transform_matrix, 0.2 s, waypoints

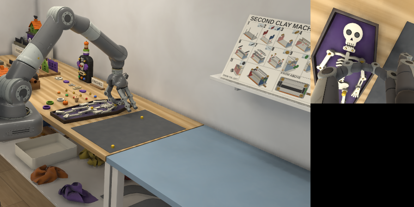R 634 185 35, 1 0 -100, 45 -89 0, 0, tips 0 -12 154, 30 110 169, 0 7 157, -30 112 167. Base. Camera -275 -1666 786, 50 80 -34, 86 -51 7
matrix: 0.894 0.447 0.007 0.634 0.447 -0.894 0.004 0.185 0.008 -0.001 -1.000 0.035; gripper: 0.000; thumb: 0.000 -0.012 0.154; index: 0.030 0.110 0.169; middle: 0.000 0.007 0.157; ring: -0.030 0.112 0.167
base: 0.000 0.000 0.000

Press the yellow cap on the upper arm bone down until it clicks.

matrix: 0.894 0.448 -0.003 0.631 0.448 -0.894 0.000 0.184 -0.003 -0.001 -1.000 0.023; thumb: 0.000 -0.009 0.156; index: 0.030 0.108 0.170; middle: 0.000 0.000 0.156; ring: -0.030 0.104 0.172
